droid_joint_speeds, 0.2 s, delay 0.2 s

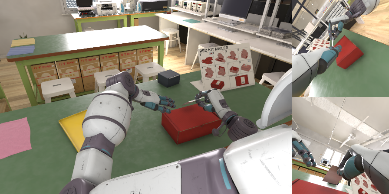R joints 13 14 -23 125 -71 -36 81, 635 -119 171, 89 -1 -46, 45 -20 87, 0, tips 21 52 152, 25 67 154, 9 56 79. L joints 63 38 -40 98 83 -72 -64, 707 111 118, 22 -11 -97, 10 99 -9, 35, tips 73 -128 91, 38 -177 119, 6 -189 126. Torso joints 467. Base. Camera 54 486 685, 75 -41 -53, -48 -88 -1

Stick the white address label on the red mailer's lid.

[-0.16, -0.09, -0.01, -0.03, -0.36, 0.00, 0.22, 1.00, 0.000, 0.000, 0.000, 0.000, 0.000, 0.000, 0.000, 0.000, 0.000, 0.00, 0.00, 0.00, 0.00, 0.00, 0.00, 0.00, 0.71, 0.000, 0.000, 0.000, 0.000, 0.000, 0.000, 0.000, 0.000, 0.000, 0.000, 0.000, 0.000, 0.00]
